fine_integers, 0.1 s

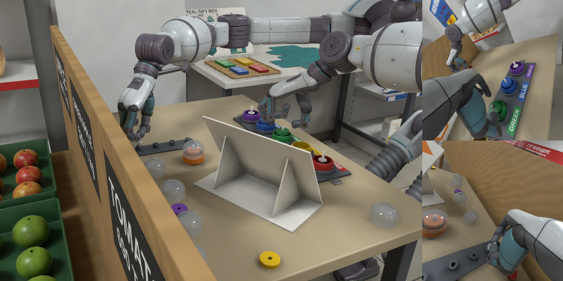R 997 -46 38, 8 7 -99, 76 64 11, 0, tips 24 46 132, 28 67 135, 9 56 79. L 618 63 54, 2 -2 -100, -77 64 -3, 27, tips 24 -25 134, 25 -90 135, 9 -55 83. Base. Camera 1214 885 477, -38 -82 -43, -91 42 1
99677,-4613,3802,13058,28052,1531,0,2434,4615,13237,2750,6739,13514,889,5605,7887,61758,6326,5393,-13332,28318,-512,2723,2385,-2519,13362,2501,-9045,13523,869,-5520,8312,0,0,0

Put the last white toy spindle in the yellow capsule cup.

99587,-4571,5802,13056,28048,1534,54,2513,5057,13036,2815,6268,13305,890,5624,7892,62726,6764,9493,-13328,28319,-496,2813,2395,-2440,13358,2488,-9154,13498,869,-5520,9012,-4,0,1
